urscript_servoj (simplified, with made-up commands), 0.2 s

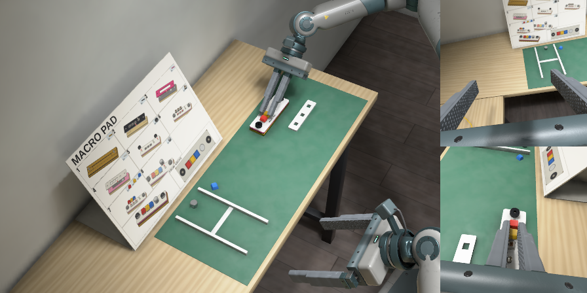R joints 107 93 -116 105 -52 47 -59, 536 -474 43, 46 60 -65, 79 -61 0, 14. L joints 89 50 -45 138 -102 88 48, 535 153 320, 69 -43 -58, -57 -82 -7, 128. Torso joints 565. Base. Camera 721 806 1423, -2 -64 -76, -100 8 -4
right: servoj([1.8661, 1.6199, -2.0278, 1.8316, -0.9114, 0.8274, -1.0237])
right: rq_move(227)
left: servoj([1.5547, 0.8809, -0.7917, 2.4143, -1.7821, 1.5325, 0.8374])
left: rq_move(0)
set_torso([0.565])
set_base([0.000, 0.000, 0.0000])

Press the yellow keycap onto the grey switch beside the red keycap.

right: servoj([1.8644, 1.6199, -2.0252, 1.8406, -0.9320, 0.8241, -1.0071])
right: rq_move(207)
left: servoj([1.5555, 0.8815, -0.7909, 2.4166, -1.7814, 1.5332, 0.8391])
